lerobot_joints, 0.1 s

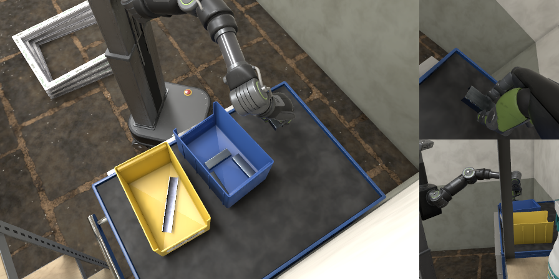R joints 123 12 -62 59 -101 89 79, 518 -402 99, -3 -1 -100, 77 64 -3, 10, tips 15 33 113, 20 68 113, 7 50 62, -12 46 57, -25 44 52. Torso joints 784. Camera 473 -899 908, -12 43 -90, 97 24 -1
{"j1.pos": 122.6, "j2.pos": 11.7, "j3.pos": -62.4, "j4.pos": 58.8, "j5.pos": -100.7, "j6.pos": 88.8, "j7.pos": 78.6, "grip.pos": 12, "thumb_x.pos": 15.1, "thumb_y.pos": 32.8, "thumb_z.pos": 112.6, "index_x.pos": 19.6, "index_y.pos": 67.9, "index_z.pos": 113.1, "middle_x.pos": 6.7, "middle_y.pos": 49.5, "middle_z.pos": 61.6, "ring_x.pos": -12.0, "ring_y.pos": 46.3, "ring_z.pos": 56.5, "little_x.pos": -25.3, "little_y.pos": 43.6, "little_z.pos": 51.6, "t1.pos": 783.8}

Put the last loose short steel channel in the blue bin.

{"j1.pos": 125.8, "j2.pos": 7.8, "j3.pos": -65.1, "j4.pos": 63.4, "j5.pos": -100.0, "j6.pos": 86.3, "j7.pos": 86.2, "grip.pos": 0, "thumb_x.pos": 19.2, "thumb_y.pos": 52.2, "thumb_z.pos": 105.5, "index_x.pos": 20.9, "index_y.pos": 49.4, "index_z.pos": 108.0, "middle_x.pos": 6.7, "middle_y.pos": 49.5, "middle_z.pos": 61.5, "ring_x.pos": -12.1, "ring_y.pos": 46.4, "ring_z.pos": 56.7, "little_x.pos": -25.1, "little_y.pos": 43.6, "little_z.pos": 51.7, "t1.pos": 783.7}
